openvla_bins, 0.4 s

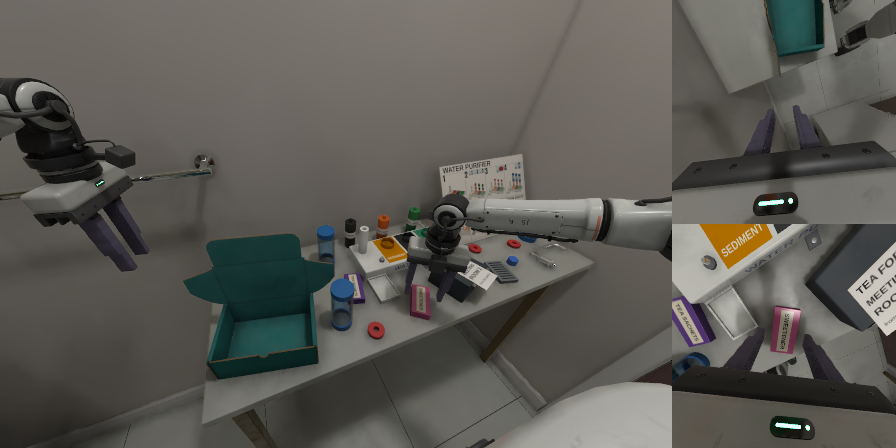R 238 186 612, 0 82 58, 96 17 -24, 72. L -391 63 433, 0 82 58, 15 57 -81, 34. Base. Camera 560, 0 -82 -58

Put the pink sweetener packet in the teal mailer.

129 150 144 128 128 128 144 128 128 128 128 128 128 68 128 128 128
